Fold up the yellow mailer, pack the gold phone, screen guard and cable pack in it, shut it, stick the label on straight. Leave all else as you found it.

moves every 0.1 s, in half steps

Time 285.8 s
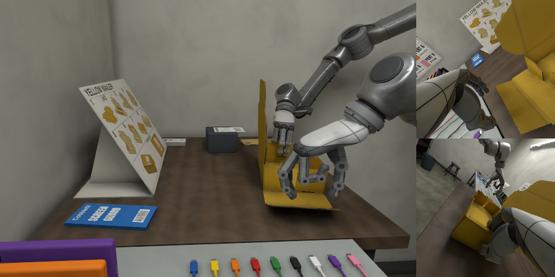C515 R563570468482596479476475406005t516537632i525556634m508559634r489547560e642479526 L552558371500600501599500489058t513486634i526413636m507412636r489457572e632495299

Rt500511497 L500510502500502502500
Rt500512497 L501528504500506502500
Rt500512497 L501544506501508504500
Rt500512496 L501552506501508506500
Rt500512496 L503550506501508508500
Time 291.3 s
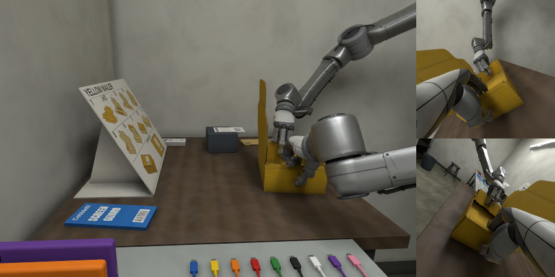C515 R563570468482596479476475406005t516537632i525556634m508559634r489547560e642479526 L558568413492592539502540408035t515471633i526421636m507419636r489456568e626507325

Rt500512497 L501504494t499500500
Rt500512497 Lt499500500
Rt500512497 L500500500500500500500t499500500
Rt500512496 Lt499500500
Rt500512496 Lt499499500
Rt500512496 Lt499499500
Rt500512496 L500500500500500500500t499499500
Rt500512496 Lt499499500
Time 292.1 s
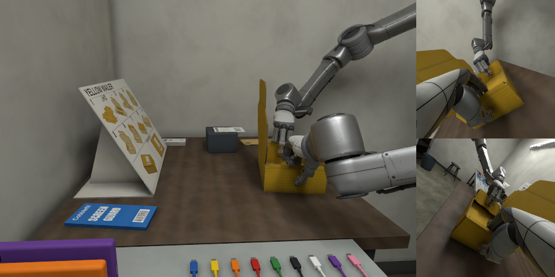C515 R563570468482596479476475406005t516537632i525556634m508559634r489547560e642479526 L558567414492591540501540408034t515472633i525423635m507422636r489456568e626507325

Rt500512496 Lt499498500i500503500
Rt500512496 Lt500497500
Rt500512496 L500500500500500500500t500497499m500504499
Rt500512496 Lt500498499
Rt500512496 Lt500498499
Rt500512496
Rt500512497 Lt500497500
Rt500512497 Lt500499500i500501500m500501500
Rt500512496 Lt500501500i500499500m500499500
Rt500512496
Rt500512496 Lt500501500i500499500m500499500
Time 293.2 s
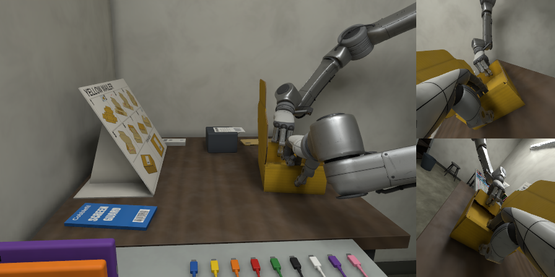C515 R563570468482596479476475406005t516537632i525556634m508559634r489547560e642479526 L558567414492591540501540408036t515474633i526422636m507421635r489456568e626507325

Rt500512496 Lt500501500i500499500m500499500
Rt500512496 Lt500502500i500498500m500498500
Rt500512496 Lt499506500i500493500m500494500r500500501
Rt500512496 Lt498510501i500489500m500490500r500501502
Rt500512496 Lt498509500i500490499m499491499r500501503
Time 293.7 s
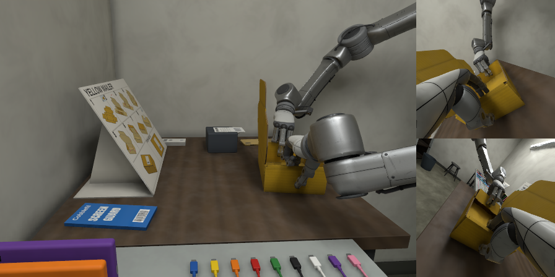C515 R563570468482596479476475406005t516537632i525556634m508559634r489547560e642479526 L558567414492591540501540408048t514479633i526415636m507414636r489456569e626507325

Rt500512496 Lt499507500i500493499m499494499
Rt500512496
Rt500512496 Li500499500
Rt500512496 Li500503500m500501500
Rt500512497 Li500504501m500502501
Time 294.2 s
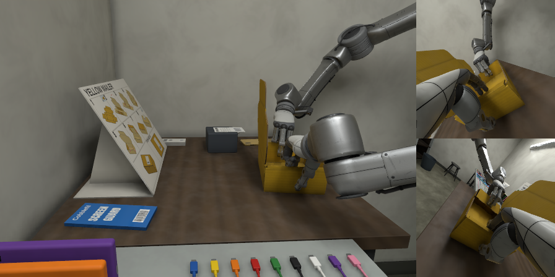C515 R563570468482596479476475406005t516537632i525556634m508559634r489547560e642479526 L558567414492591540501540408061t513486633i526408635m506408635r489457571e626507325

Rt500512497 Lt500500501i500505501
Rt500512496 Lm500503501
Rt500512496 Li500505500
Rt500512496 Lm500503500
Rt500512496 L500494500500492502500i500505500
Rt500512496 L500486502505482503500m501503500
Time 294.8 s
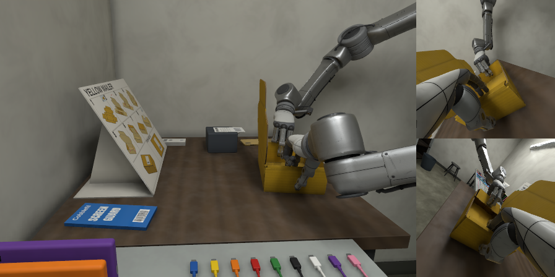C515 R563570468482596479476475406005t516537632i525556634m508559634r489547560e642479526 L558567414491591540503540409058t513486634i526412636m506411636r489457571e627507324

Rt500512496 L501476506507480503500m501503500
Rt500512496 L500472512509480504500m500501500
Rt500512496 L502478510511476506500m500499500
Rt500512496 L505488503511472506500i499500499
Rt500512496 L504494499511468506500
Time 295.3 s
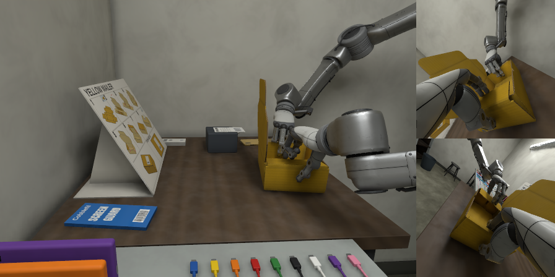C515 R563570468482596479475475406005t516537632i525556634m508559634r489547560e642479526 L558561415478587544521548415058t512488634i526415636m507412636r489457571e635511318

Rt500512496 L504496497514468508500t501497499i499499499
Rt500512496 L504496499509478506500i500499500
Rt500512496 Lt501496499
Rt500512496 L500500502
Rt500512496
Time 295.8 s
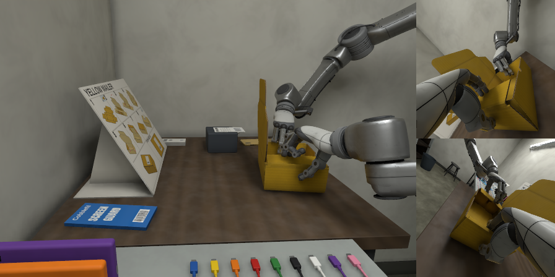C515 R563570468482596479475475406005t516537632i525556634m508559634r489547560e642479526 L558560415467583545532554422058t513487633i525413635m507412636r489457571e642516316

Rt500512497 Li500500501
Rt500512497 Lm500501499
Rt500512496 L495502507494508499500t500499500m500505499
Rt500512496 L486506515485518497500m500508500
Rt500512496 L487510517480524493500m500510501
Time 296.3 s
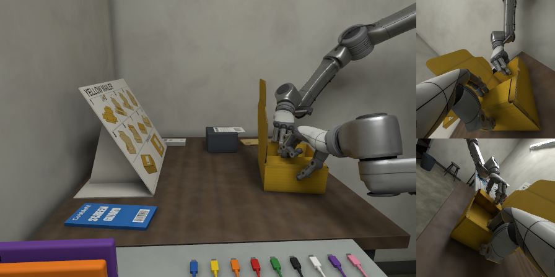C515 R563570468483596479475475406005t516537632i525556634m508559634r489547560e642479526 L557561416471586543527550418056t512487633i525413636m507416635r489457571e637513318

Rt500512496 L496512511478526492500t500496500i500501499m500499500
Rt500512496 L503514504476526492500t501490500i500504499m500498499r500500499
Rt500512496 L504516501477526494500t501489500i500505499m500499499r500500498
Rt500512496 L504514499479524494500t500492500m500503500
Rt500512496 L504510499482522491500t500495500i500503500m500505500r500500498
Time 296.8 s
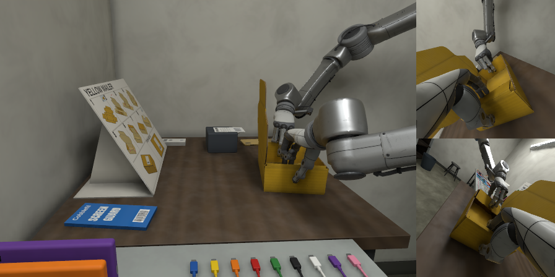C515 R563570468482596479476475406005t516537632i525556634m508559634r489547560e642479526 L557565417485594529508531405046t514480634i525418635m507418635r489456569e623501322

Rt500512496 L504508497491514494500t499496499i500503500m500506499
Rt500512496 L503504495500506498500t499496499i500503500
Rt500512496 L503504493506502499500t499495499m500505499
Rt500512496 L501504492508502499500t499495500i500502500
Rt500512497 L501504492508502499500t499495500
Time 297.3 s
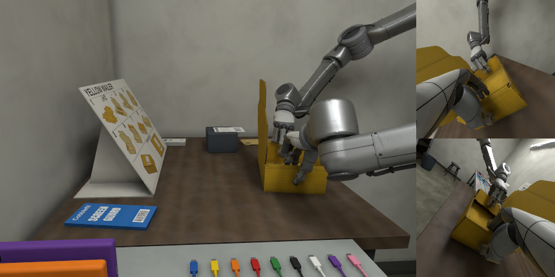C515 R563570468482596479476475406005t516537632i525556634m508559634r489547560e642479526 L558567415490595530502530405039t514477633i525421635m507422634r489457568e622501324

Rt500512497 L501504494508500499500t499496500i500502500m500504500r500499499
Rt500512496 L501506494508500499500t498496499i500502500m500505499
Rt500512496 L501506492508500499500t498496499i500503500m500506499
Rt500512496 L500508490508500499500t498497500
Rt500512496 L500508490508500499500t497498500
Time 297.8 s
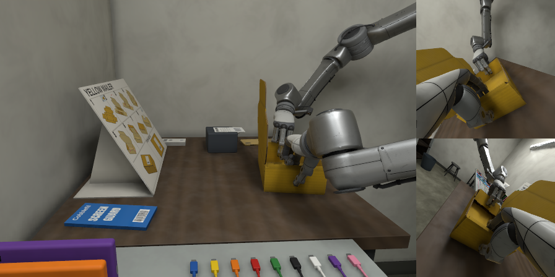C515 R563570468482596479476475406005t516537632i525556634m508559634r489547560e642479526 L558567414492592537502538407036t515473633i525422635m507421636r489456567e625505325

Rt500512496 L501506492t497498500m499507498
Rt500512496 Lt497499499
Rt500512496 L501504494t500498499m499506498
Rt500512496 Lt500498500m500506499
Rt500512496 L500500500500500500500t500498500
Rt500512496 Lt499498500
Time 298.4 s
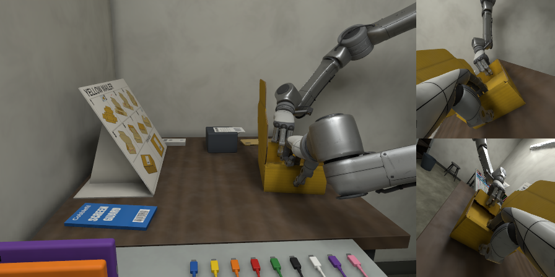C515 R563570468482596479476475406005t516537632i525556634m508559634r489547560e642479526 L558568414492591540502540408035t515472633i525422635m507421636r489456567e625506325

Rt500512496 Lt500498499
Rt500512496 Lt500497499
Rt500512496 Lt500498499
Rt500512496 L500500500t500498500
Rt500512496 Lt500498500
Rt500512496 Lt500497500
Rt500512496 Li500502500
Rt500512496 Lt500498500i500501500m500503499
Rt500512497 Lt500500499i500501500m500501500
Rt500512497 Lt500501500i500499500m500499500
Rt500512496 Lt500501500
Rt500512496 Lt500502500i500499500m500499500
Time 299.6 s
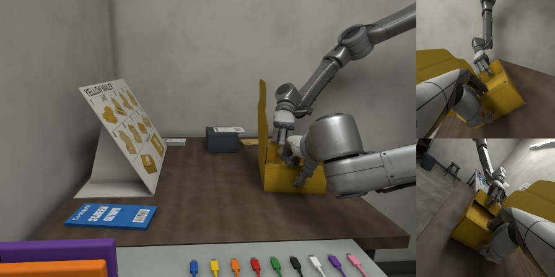C515 R563570468482596479476475406005t516537632i525556634m508559634r489547560e642479526 L558568414492591540502540408038t515474633i526420636m507419636r489456567e625506325

Rt500512496 Li500499500m500499500
Rt500512496 Lt499504500i500496500m500496500
Rt500512496 Lt499509500i500491499m500493499r500501502
Rt500512496 Lt498510501i500490500m500492499r500501503
Rt500512496 Li500492500m499494499r500501503
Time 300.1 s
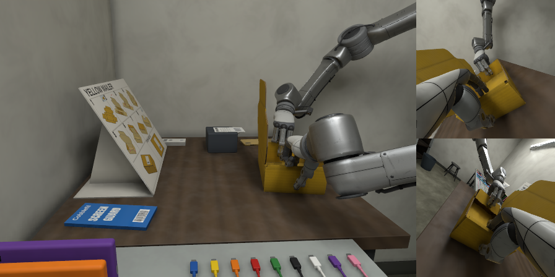C515 R563570468482596479476475406005t516537632i525556634m508559634r489547560e642479526 L558568414492592540502540408057t513483634i526410635m507411635r489457569e625506325

Rt500512496 Li500498500m499496499r500500502
Rt500512496 Li500502500m499499500
Rt500512496 Lr500500501
Rt500512496 Li500503500m500503501
Rt500512496 Li500503500
Rt500512496 Lm501504500
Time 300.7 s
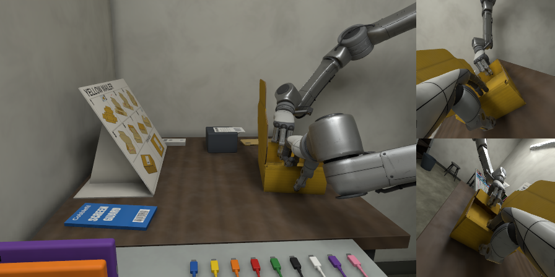C515 R563570468482596479476475406005t516537632i525556634m508559634r489547560e642479526 L558567414492591540502540408059t513486634i526410635m507410635r489457571e625506325

Rt500512496 Li500503500
Rt500512496
Rt500512496 L502496500500498500500m500504500
Rt500512497 L500486502504490501500i499503500
Rt500512497 L501478506507482503500
Rt500512496 L500472510509480504500i500501500
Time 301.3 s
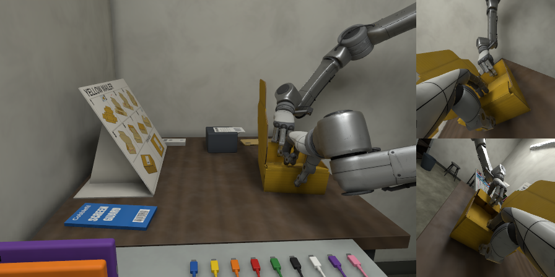C515 R563570468482596479476475406005t516537632i525556634m508559634r489547560e642479526 L558564415487590541509543410056t513486634i525413635m507414635r489457571e628507322

Rt500512496 L500474510509478504500i500499500
Rt500512496 L501484506511474506500
Rt500512496 L504494501514470508500i500499500
R504516499t500512496 L506494497514468508500m500500499
Rt500512496 L506496497511472506500
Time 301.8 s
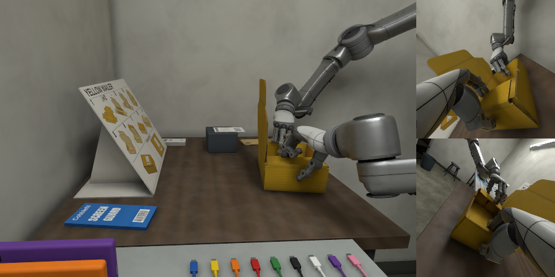C515 R563570468482596479475475406005t516537632i525556634m508559634r489547560e642479526 L557561415472585545527552419058t512488634i525412635m507414635r489457571e638513317

Rt500512496 L502498500t501497500m500499500
Rt500512496 Lt501497499
Rt500512496 L500500502500498500500
Rt500512496 Lt501496499m500499500
Rt500512496
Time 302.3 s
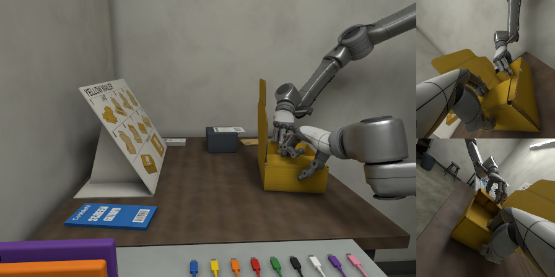C515 R563570468482596479475475406005t516537632i525556634m508559634r489547560e642479526 L557560415468583545532554422058t513486633i525412635m507413635r489457571e641515316

Rt500512496 L499500504496504501500t500499500m500503500
Rt500512496 L492504514489514498500m500507500
Rt500512497 L489508518483522495500t500500501m500510500
Rt500512497 L495512515479524494500m500511500
Rt500512496 L501514508476524492500t501490500i500504500m500501500
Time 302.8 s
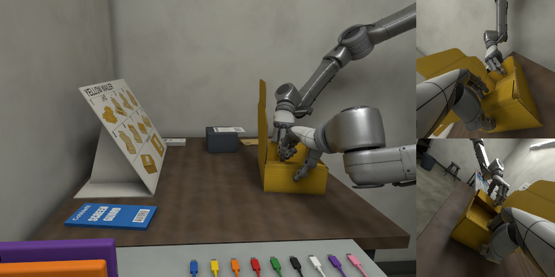C515 R563570468482596479476475406005t516536632i525556634m508559634r489547560e642479526 L556563418477590538520542412054t512488634i525412635m507423635r489457571e631508319

Rt500512496 L504514501476526492500m500497500r500500498
Rt500512496 L504514499478526492500t501488499i500505500m500497500r500500497
Rt500512496 L504512501480524493500t500492499i500504500m500502499
Rt500512496 L504510499485518495500t500494500i500504500m500506499r500499498
Rt500512496 L504506497495510495500t499495500m500506499
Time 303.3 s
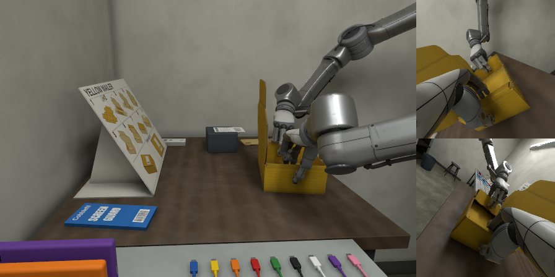C515 R563570468482596479476475406005t516536632i525556634m508559634r489547560e642479526 L557566416489596525503526403043t514479634i525419635m507421635r489456568e619498323

Rt500512496 L503504495504504497500t499495499i500503499m500506499
Rt500512497 L502504491508500499500t499494499i500503499
Rt500512497 L501504492508500499500t499494499
Rt500512496 L501504494508500499500t499495499
Rt500512496 L501506494508500499500t498495500m500504500
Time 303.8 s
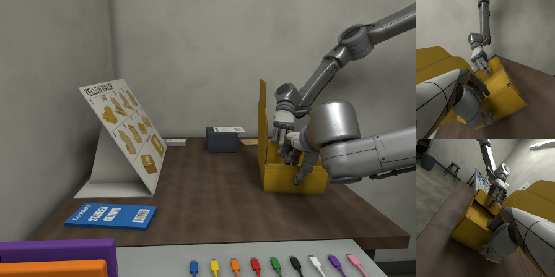C515 R563570468482596479476475406005t516537632i525556634m508559634r489547560e642479526 L558567415490594532503532405037t514476633i525422634m507423635r489456568e622501323

Rt500512496 L502506491508502499500t498495499i500502500r500500499
Rt500512496 L501506492508502501500t498496500m500506499
Rt500512496 L501508492510500498500t498498499
Rt500512496 L501506492508500499500t497498500m500508498
Rt500512496 L501504494t497498500
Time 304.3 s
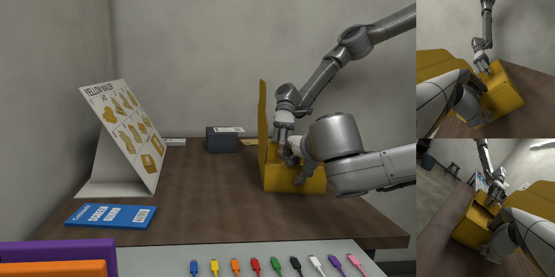C515 R563570468482596479476475406005t516537632i525556634m508559634r489547560e642479526 L558568414492592539501540408034t515473633i525423635m507422636r489456567e625505324

Rt500512496 Lt497498500
Rt500512496 Lt496499500
Rt500512496 Lt496499499r500500501
Rt500512496 L502504498t496499499
Rt500512497 L502504502t496499499
Rt500512497 L503504506t496498500
Rt500512496 L501502508t496498500m500506498
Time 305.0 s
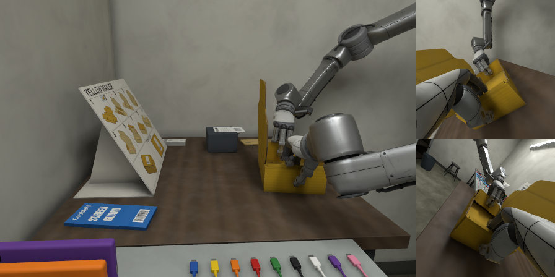C515 R563570468482596479476475406005t516536632i525556634m508559634r489547560e642479526 L558568414491592539502539408033t515474633i525424635m507425635r489456568e625505325

Rt500512496 L501502508t496496499i500502500m500506498
Rt500512496 Lt496493499i500503500r500500499
Rt500512496 Lt496491498
Rt500512496 Lt496490498i500503500m500505499
Rt500512496 L502500502t496489498i500503500m500506499r500500499
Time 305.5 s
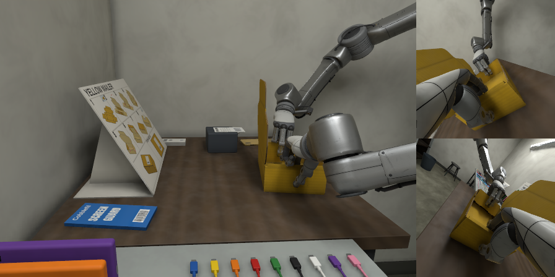C515 R563570468482596479476475406005t516536632i525556634m508559634r489547560e642479526 L558568415491592539502539408031t515474634i525427635m507428635r489456567e625505325

Rt500512496 Lt496488497r500500498
Rt500512497 Lt496486497i499503499m499506498
Rt500512497 L501500504t496485496i499504499m499507498
Rt500512496 Lt496485496r500499499
Rt500512496 Lt495484496i500503500m500507498
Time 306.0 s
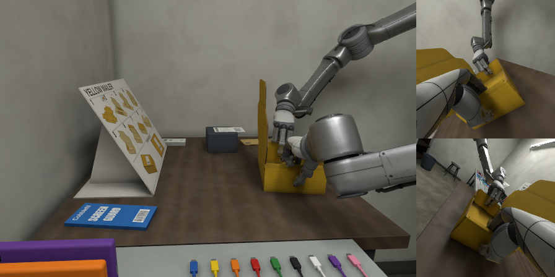C515 R563570468482596479475475406005t516536632i525556634m508559634r489547560e642479526 L558568414491592539502539408022t515471633i524432634m507432634r489455565e625505325

Rt500512496 Lt495483496i500503500m500506498r500499499
Rt500512496 Lt495482495i500503499m500507497r500500499
Rt500512496 Lt495480494i500504498m500508497
Rt500512496 Lt495479494i500504499r500500499
Rt500512497 Lt495478493m499509497r500499499
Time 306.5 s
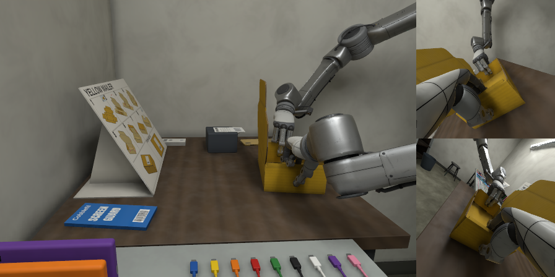C515 R563570468482596479475475406005t516536632i525556634m508559634r489547560e642479526 L558568414491592539502539408020t515470633i525435633m508433634r489455563e625505325

Rt500512497 Lt495477493i499504499r500499498
Rt500512497 Lt495476492i499505498m499509496
Rt500512496 Lt495475492m499510496
Rt500512496 Lt495474491i499505498
Rt500512496 Lt495474491r500500499
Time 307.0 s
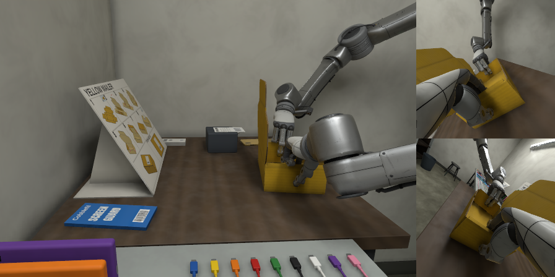C515 R563570468483596479475476406005t516536632i525556634m508559634r489547560e642479526 L558568414491592538502539408018t515469633i524435633m507434635r489454561e625505325

Rt500512496 Lt494474491
Rt500512496 Lt494475491
Rt500512496 Lt494475491
Rt500512497 L501498506t493475491
Rt500512497 L501498504t493475491
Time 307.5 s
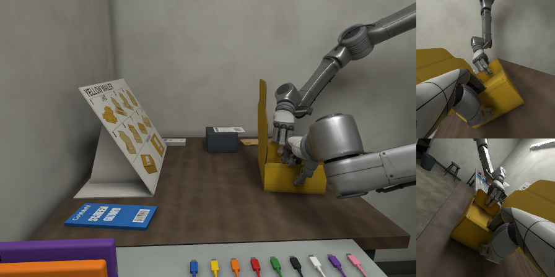C515 R563570468482596479475475406005t516536632i525556634m508559634r489547560e642479526 L558568414491592538502539408018t516468633i524435633m507433635r489454560e625505325

Rt500512497 L500498502t493476491
Rt500512496 L500498500t492476491
Rt500512496 L500500498t492477491i500506498m500511495
Rt500512496 L500500498t491477492
Rt500512496 Lt491476492i499509498m499514494
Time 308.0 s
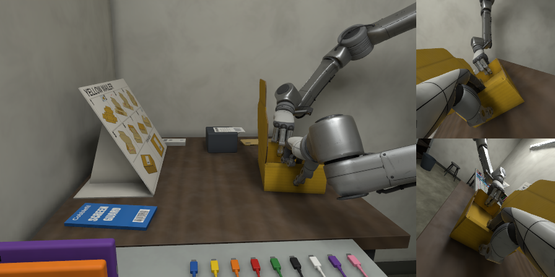C515 R563570468482596479475475406005t516536632i525556634m508559634r489547560e642479526 L558568414492592539501539408017t516467632i525434633m508433635r489454560e625505325

Rt500512496 Lt491477492i499509498
Rt500512496 Lt491476491
Rt500512496 Lt491476491i499509497
Rt500512496 Lt491476491m499514494
Rt500512497 Lt491476491
Rt500512497 L502500498t491476491
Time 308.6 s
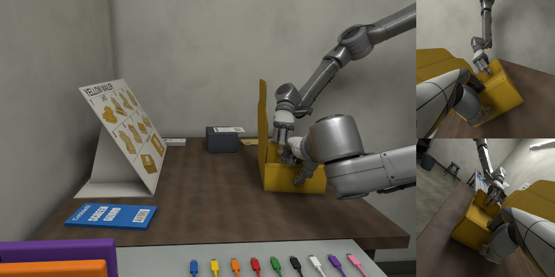C515 R563570468482596479475475406005t516536632i525556634m508559634r489547560e642479526 L558568413491592539502539408016t516466633i525435634m508433635r489454560e625505325

Rt500512496 Lt491476491
Rt500512496 Lt491476491
Rt500512496 L502498498t491476491
Rt500512496 Lt491476492
Rt500512496 Lt490477492
Rt500512496 Lt491478492
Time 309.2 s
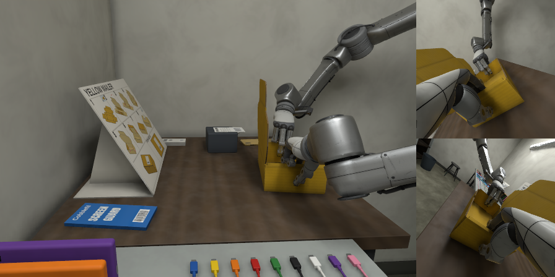C515 R563570468482596479476475406005t516536632i525556634m508559634r489547560e642479526 L558568413491592539502539408016t516466633i525435634m508433636r489454560e625505324

Rt500512497 L501504494496500501500t491480492i499508497m498513494
Rt500512497 L500510488490498502500t491481494i499507498m499512495
Rt500512496 L500512488488498500500t492483494i499507498
Rt500512496 L501516492486498501500t491486495
Rt500512496 L501520494486496501500t491487496
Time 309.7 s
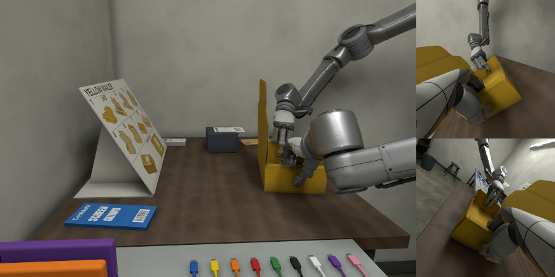C515 R563570468482596479476475406005t516537632i525556634m508559634r489547560e642479526 L558569413490594532502532405012t517463632i525435634m508433635r489454561e623502323

Rt500512496 L501526494488496500500t492488496i499506498
Rt500512496 L501528494489498498500t501486496i499504499m498510496
Rt500512496 L501532494t501485495i499505498m498510496
Rt500512496 L501534494495500495500t501486495i499504499
Rt500512496 Lt501486496
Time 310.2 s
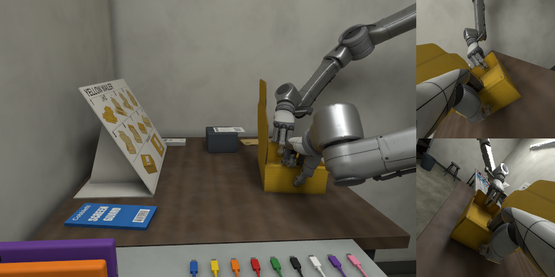C515 R563570468482596479475475406005t516537632i525556634m508559634r489547560e641479525 L558570412487596526502526403005t517460632i524440633m507438634r489453561e621500323

Rt500512496 Lt501487496
Rt500512496 L501532496499498494500t501487496
Rt500512496 Lt501487496
Rt500512496 Lt501487496
Rt500512496 Lt501487496
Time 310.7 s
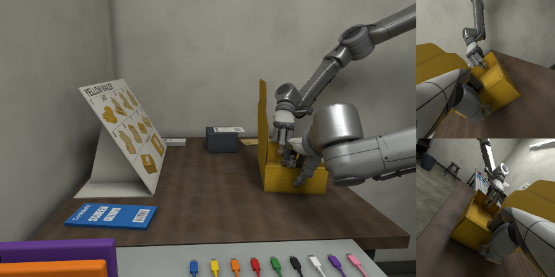C515 R563570468482596479475475406005t516536632i525556634m508559634r489547560e641479525 L558570412487596525502525403005t517460632i524439633m507437635r489453562e621500323

Rt500512496 Lt501488496i500502499
Rt500512496 Lt500488496
Rt500512496 L501534496t500489497m499507497
Rt500512496 Lt500489497
Rt500512496 Lt500489497i500501500
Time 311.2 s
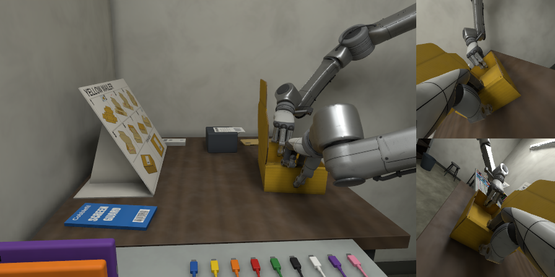C515 R563570468482596479475475406005t516536632i525556634m508559634r489547560e641479525 L558570412486596525502525403006t517460632i525439633m507437635r489453562e621500323

Rt500512496 Lt500489497
Rt500512496 Lt500489497
Rt500512496 Lt500489496
Rt500512496 Lt500489496
Rt500512496 Lt500489496
